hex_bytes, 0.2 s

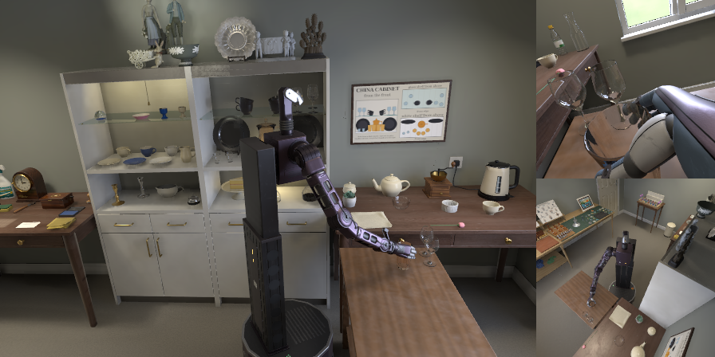R 621 1007 1604, 35 57 74, 90 0 -43, 70, tips 13 -3 105, 18 82 106, 4 77 105, -10 76 102, -23 88 86. Base. Camera 1790, -2 35 94, 100 6 0

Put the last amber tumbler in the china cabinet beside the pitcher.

8047FE7FF8008008005F08078DE7D97F878F8068007AF7F48007D57FF8007F2801800800800
